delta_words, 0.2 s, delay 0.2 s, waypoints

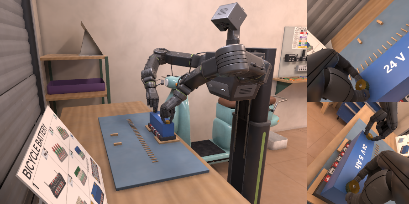R 6 348 1143, 0 100 1, 21 1 -98, 10, tips 13 23 104, 13 56 106, 5 36 63, -8 34 56, -18 33 51. L 62 349 972, 0 100 0, 95 0 30, 8, tips 13 -25 104, 13 -54 105, 5 -38 53, -8 -34 48, -18 -34 44. Base. Camera 461, 0 26 97, 100 1 0

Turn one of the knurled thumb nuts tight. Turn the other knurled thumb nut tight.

R left 1 cw 2 close 3t500503500i500500499m500500500r500500500l500500500 L down 4 tipaway 0 close 8t501484495i502513496m500500500r500500500l500499499 B500500500
